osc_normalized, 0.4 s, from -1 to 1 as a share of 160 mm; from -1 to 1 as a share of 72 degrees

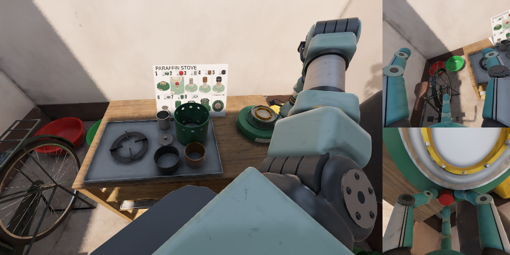R 204 -734 935, -1 0 -100, -21 -98 0, 40, tips 0 -28 147, 24 14 146, -24 14 147. L 474 309 1393, 86 -38 -35, -39 -92 5, 142, tips 0 82 147, 71 -41 147, -71 -41 147. Base. Head -38 49. Camera 85 -50 1516, 52 -41 -75, -62 -78 0

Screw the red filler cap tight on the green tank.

[0.002, -0.002, -0.006, -0.002, -0.002, 0.053, 0.44, 0.000, 0.000, 0.000, 0.000, 0.000, 0.000, 0.000, 0.000, 0.000, 0.000, 0.000, 0.000, 0.000, 0.000, 0.000, -1.00, 0.000, 0.000, 0.000, 0.000, 0.000, 0.000, 0.000, 0.000, 0.000, 0.000, 0.000, 0.000, 0.000, 0.000]
